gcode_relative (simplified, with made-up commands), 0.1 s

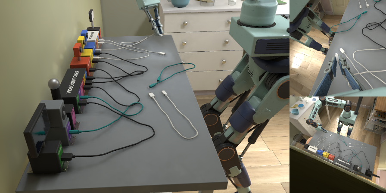R 413 -219 900, -30 44 -84, 84 54 -2, 11. Base. Camera 516 1093 1313, -2 -86 -51, -100 3 -2

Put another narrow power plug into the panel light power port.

G91 G1 X8.1 Y-6.8 Z-0.3 A-0.1 B0.0 C-4.2 S0.0
